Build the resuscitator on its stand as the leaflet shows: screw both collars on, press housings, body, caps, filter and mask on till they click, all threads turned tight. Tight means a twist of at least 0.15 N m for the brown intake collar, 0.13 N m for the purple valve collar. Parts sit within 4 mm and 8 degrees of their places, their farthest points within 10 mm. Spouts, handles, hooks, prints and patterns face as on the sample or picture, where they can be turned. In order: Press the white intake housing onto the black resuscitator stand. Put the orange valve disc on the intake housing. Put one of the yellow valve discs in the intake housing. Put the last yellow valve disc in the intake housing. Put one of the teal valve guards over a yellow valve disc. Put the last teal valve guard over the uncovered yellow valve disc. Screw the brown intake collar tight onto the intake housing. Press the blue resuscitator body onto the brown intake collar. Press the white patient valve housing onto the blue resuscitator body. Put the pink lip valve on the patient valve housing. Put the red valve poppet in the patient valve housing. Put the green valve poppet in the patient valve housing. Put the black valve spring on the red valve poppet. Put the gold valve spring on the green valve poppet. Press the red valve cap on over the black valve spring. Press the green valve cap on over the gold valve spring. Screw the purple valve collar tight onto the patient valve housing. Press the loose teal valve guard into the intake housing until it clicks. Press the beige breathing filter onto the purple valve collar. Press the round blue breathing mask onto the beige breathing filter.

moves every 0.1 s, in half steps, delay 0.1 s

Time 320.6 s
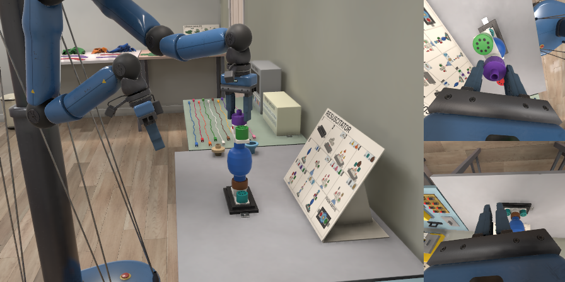C519 R461601530532594490481517597012e373580558 L517589555500600500420500560043e457536607

L500502500500608500500
L500502500500608500500
L500502500500608500500
L500502500500608500500
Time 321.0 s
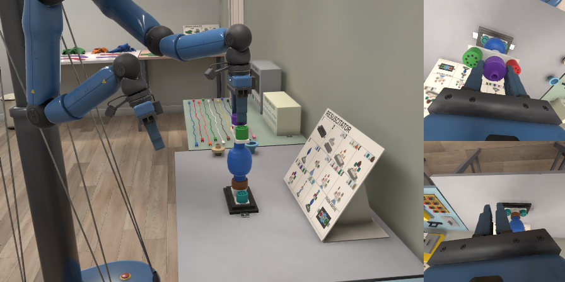C519 R461601530532594490481517597012e373580558 L517589555500600500490500600043e457536607

L500502500500608500500
L500502500500608500500
L500502500500608500500
L500502500500608500500
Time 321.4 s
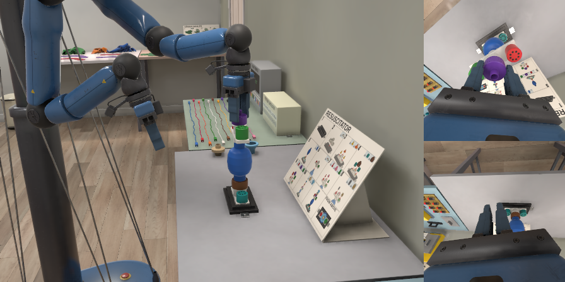C519 R461601530532594490481517597012e373580558 L517589555500600500567500574043e457537607

L500502500500608500500
L500502500500608500500
L500502500500608500500
L500502500500608500500
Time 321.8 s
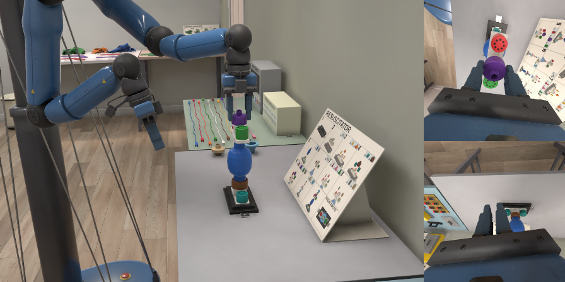C519 R461601530532594490481517597012e373580558 L517589555500600500600500501043e457537607

L500502500499608502500
L500502500499608502500
L498502499500608500500
L498502499500608500500
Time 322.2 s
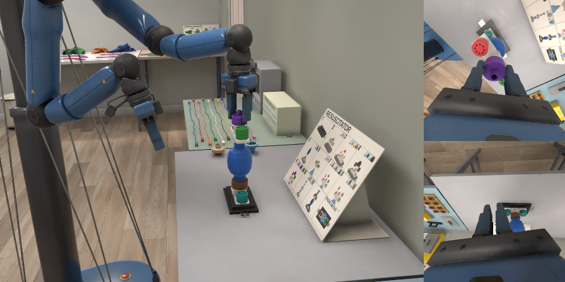C519 R461601530532594490481517597012e373580558 L517589555500600500568500427043e457536607

L500502500500608500500
L500502500500608500500
L500502500500608500500
L500502500500584500500
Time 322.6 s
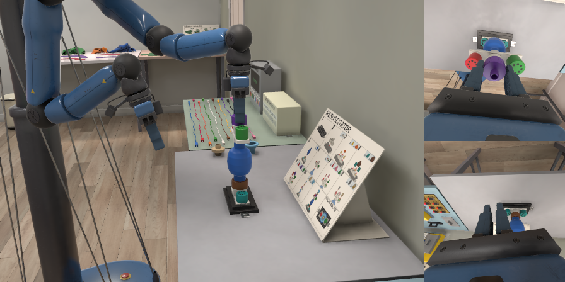C519 R461601530532594490481517597012e373580558 L517590555500600500492500400043e457536607

L500502500500540500500
hold
hold
L500502500500500500514
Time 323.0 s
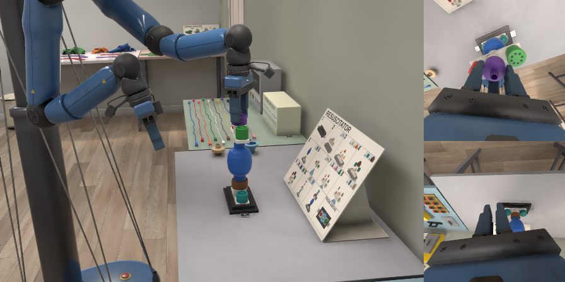C519 R461601530532594490481517597012e373580558 L517590555500600500454500411043e457536607

hold
hold
hold
hold
hold
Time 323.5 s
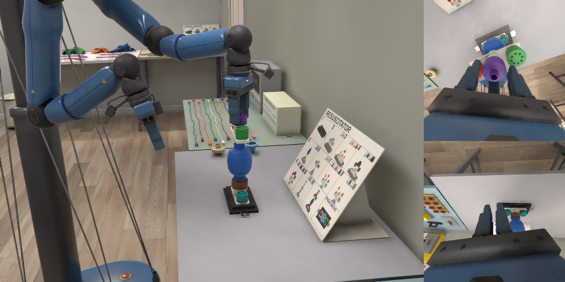C519 R461601530532594490481517597012e373580558 L516590555500600500454500411057e457536607

L500498500500492500500
L500498500500454500500
L500498500500412500500
L500498500500394500500
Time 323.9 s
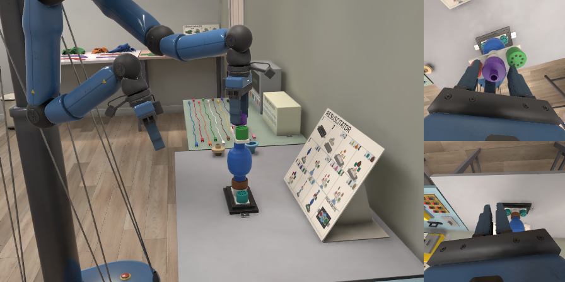C519 R461601530532594490481517597012e373580558 L517590555500600500468500405057e457536607

L500500500500392500500
L500500500500392500500
L499500502500392500500
L499498502500392500500
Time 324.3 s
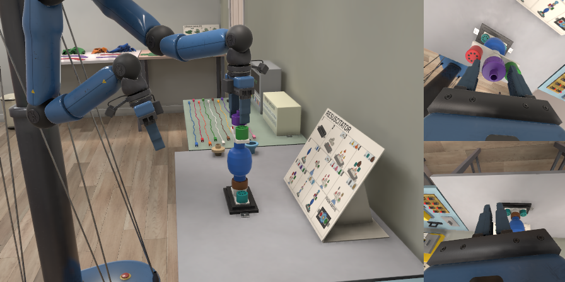C519 R461601530532594490481517597012e373580558 L517590555499600500548500412057e457536607

L500498500500392500500
L500500500500392500500
L498500499500392500500
L498500499500392500500
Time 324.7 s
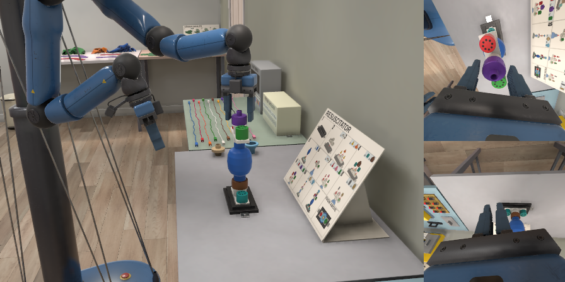C519 R461601530532594490481517597012e373580558 L517590555500600500597500476057e457537608

L500500500500392500500
L499500502500392500500
L499500502500392500500
L500500500500392500500
